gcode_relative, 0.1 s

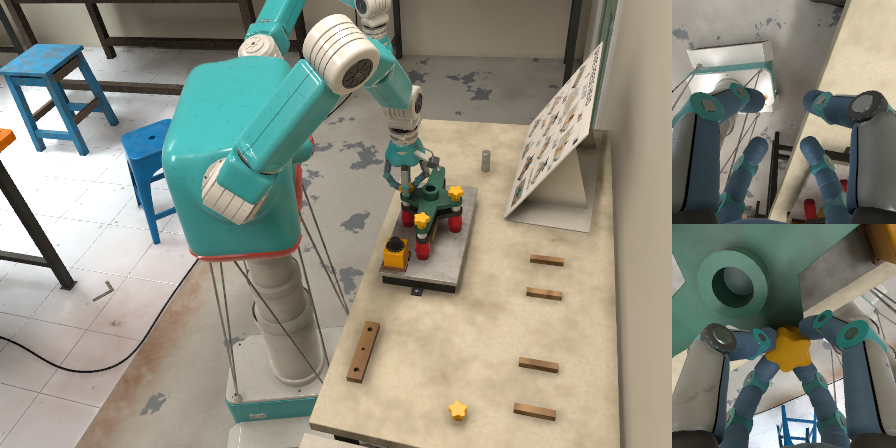R 367 -65 153, 0 0 -100, -99 16 0, 17, tips 0 -14 121, 24 0 124, 0 17 122, -12 0 120. L 337 324 212, -1 -1 -100, 77 63 -1, 41, tips 0 27 123, 27 0 123, 0 -27 123, -27 0 124. Base. Camera 290 -1119 983, -7 75 -66, 99 -2 -13

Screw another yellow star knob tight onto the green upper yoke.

T1 G91 G1 X0.0 Y0.0 Z0.0 A0.0 B0.0 C0.0 S2.7
T1 M100 (thumb) 0.0 -4.9 3.8
T1 M100 (index) 9.3 0.0 8.7
T1 M100 (middle) -2.0 8.1 7.0
T1 M100 (ring) -8.0 0.0 6.1
T2 G91 G1 X0.0 Y0.0 Z0.0 A0.0 B0.0 C0.0 S41.2
